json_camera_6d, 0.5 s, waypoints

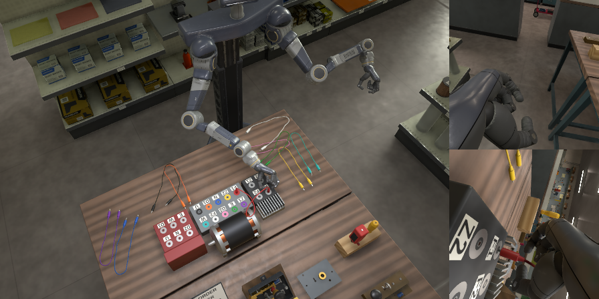R 214 195 1639, 8 100 -5, 100 -8 -2, 11, tips 17 28 107, 18 64 107, 6 44 67, -10 42 58, -21 40 53. L 738 -302 1792, -37 87 34, -80 -48 36, 14, tips 17 -26 106, 17 -68 108, 6 -44 74, -10 -40 66, -21 -39 59. Base. Camera 1587, -5 -54 -84
{"right": {"position": [0.214, 0.195, 1.639], "rotation": [0.021, 0.049, 0.999, 0.997, -0.077, -0.017], "gripper": 0.011, "thumb": [0.017, 0.028, 0.107], "index": [0.018, 0.064, 0.107], "middle": [0.006, 0.044, 0.067], "ring": [-0.010, 0.042, 0.058], "little": [-0.021, 0.040, 0.053]}, "left": {"position": [0.738, -0.302, 1.792], "rotation": [-0.475, 0.137, -0.869, -0.799, -0.480, 0.361], "gripper": 0.014, "thumb": [0.017, -0.026, 0.106], "index": [0.017, -0.068, 0.108], "middle": [0.006, -0.044, 0.074], "ring": [-0.010, -0.040, 0.066], "little": [-0.021, -0.039, 0.059]}, "base": [0.000, 0.000, 0.000]}

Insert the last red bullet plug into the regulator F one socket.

{"right": {"position": [0.214, 0.197, 1.636], "rotation": [0.021, 0.049, 0.999, 0.997, -0.077, -0.017], "gripper": 0.002, "thumb": [0.018, 0.035, 0.106], "index": [0.018, 0.059, 0.108], "middle": [0.006, 0.043, 0.074], "ring": [-0.010, 0.040, 0.066], "little": [-0.022, 0.039, 0.059]}, "left": {"position": [0.738, -0.302, 1.792], "rotation": [-0.475, 0.137, -0.869, -0.799, -0.480, 0.361], "gripper": 0.015, "thumb": [0.017, -0.026, 0.106], "index": [0.017, -0.067, 0.107], "middle": [0.006, -0.044, 0.074], "ring": [-0.010, -0.040, 0.066], "little": [-0.021, -0.039, 0.059]}, "base": [0.000, 0.000, 0.000]}
